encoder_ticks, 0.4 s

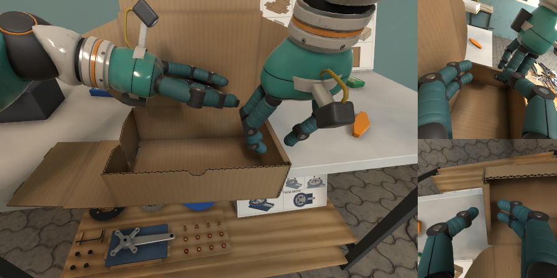R joints 65 52 -63 121 60 -90 -7, 409 -144 858, 20 -2 -98, 8 100 0, 30, tips 0 -23 144, 12 24 146, -12 24 147. L joints 42 23 -28 87 97 -61 38, 460 -68 912, -2 -96 -29, -98 -3 18, 50, tips 0 35 145, 12 -32 146, -12 -32 146. Torso joints 480. Base. Head -8 39. Camera 193 -12 1045, 77 -11 -63, -14 -99 0
2784,2640,1330,3420,2732,1022,1971,30,0,-23,144,12,24,146,-12,24,147,2523,2306,1724,3035,3155,1354,2475,50,0,35,145,12,-32,146,-12,-32,146,480,0,0,2048,1956,2491

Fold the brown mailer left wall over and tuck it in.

2796,2641,1400,3388,2835,998,2064,50,0,-34,145,12,34,146,-12,33,147,2491,2423,1783,3077,3206,1241,2327,80,0,52,145,12,-51,146,-12,-51,147,480,0,0,2048,1956,2491
